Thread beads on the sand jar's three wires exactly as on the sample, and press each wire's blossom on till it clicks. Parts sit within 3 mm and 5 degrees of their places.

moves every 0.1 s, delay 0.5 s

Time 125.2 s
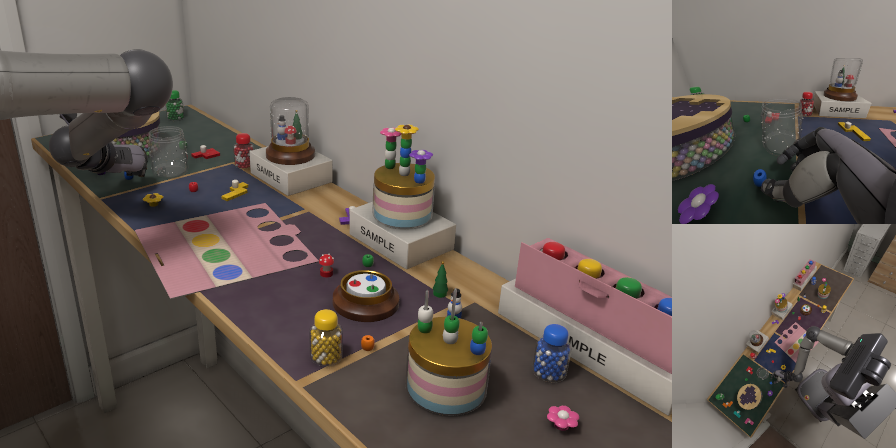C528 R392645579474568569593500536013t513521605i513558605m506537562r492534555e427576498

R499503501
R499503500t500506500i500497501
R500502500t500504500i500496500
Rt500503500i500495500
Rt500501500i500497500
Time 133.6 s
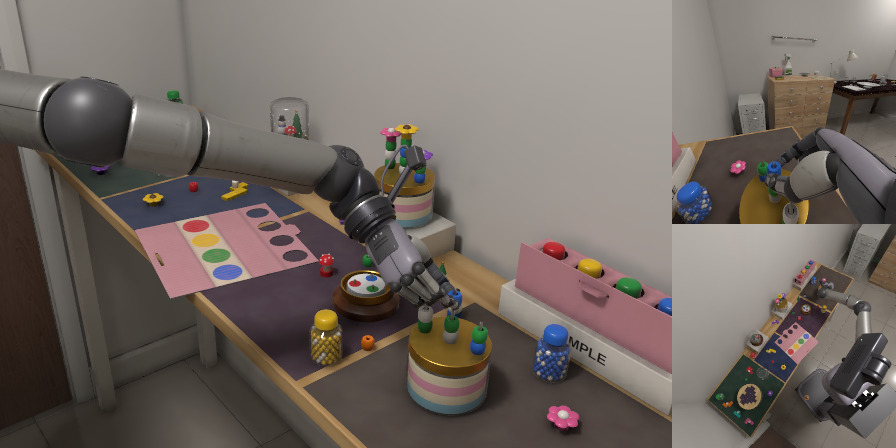C528 R532619428573568498498500400004t513528604i513552605m506538553r492536547e436563423

R498498501i500503500
R497494501t500496500i500502500m500500501r500500501
R494489501m500499504r500499504
R492484501m500500505
R489481501t500499500m500500505r500499505
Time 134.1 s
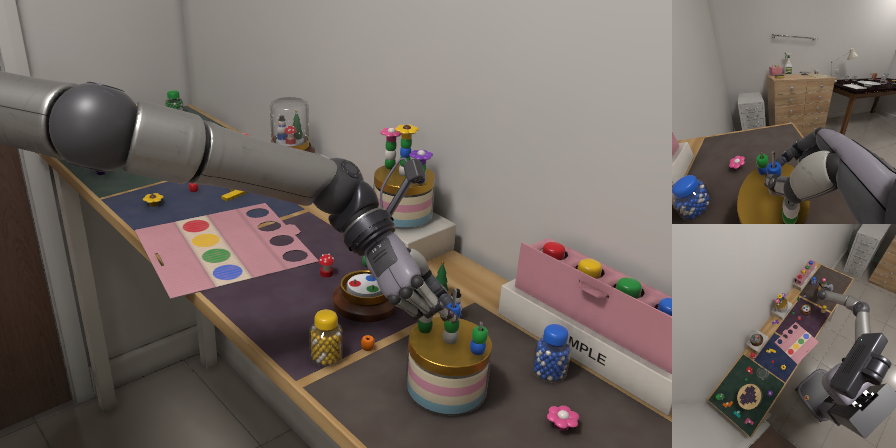C528 R532622428573568498498500400007t513526604i513554605m506538553r492536547e437565424

R489479501m500500502r500499504
R490481501m500500502r500499504
R492485501
Rm499500502
R497495501
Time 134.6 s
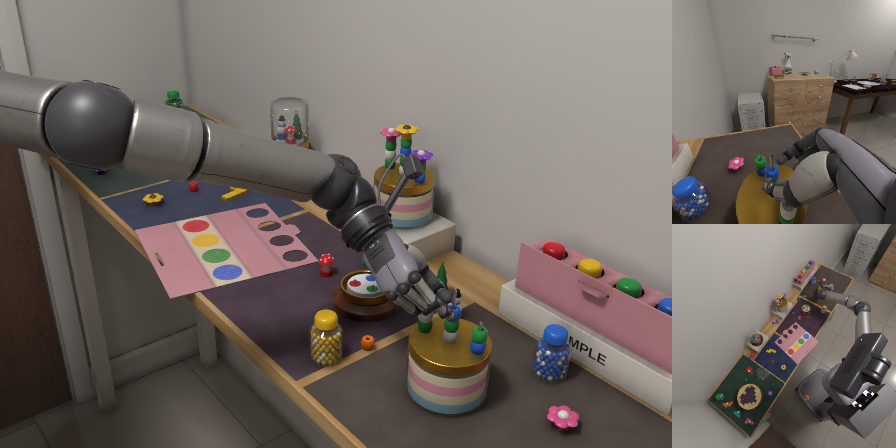C528 R530620428573568498498500400012t513522604i513557605m506537556r492535550e436564422

Rm500500502
hold
hold
R494497506500495500500m500500501
R490495511500490500500
